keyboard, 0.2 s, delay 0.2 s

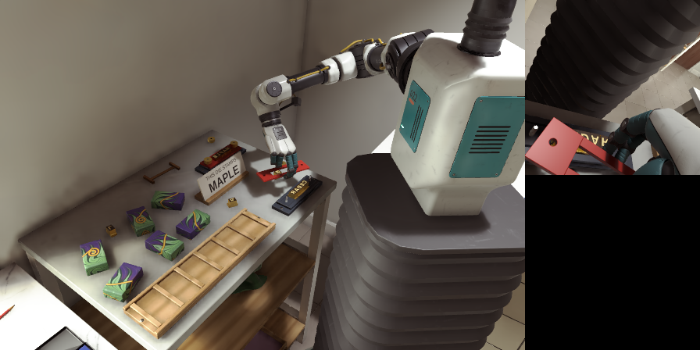R 92 716 1044, 0 100 0, 48 -1 -88, 41, tips 14 19 124, 24 75 125, 6 75 125, -10 43 56, -22 42 51. Base. Camera 1654, 2 58 82, 100 -4 0

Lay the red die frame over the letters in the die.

> d12 f11 s6 q7 x15 thumb 1 0 -1
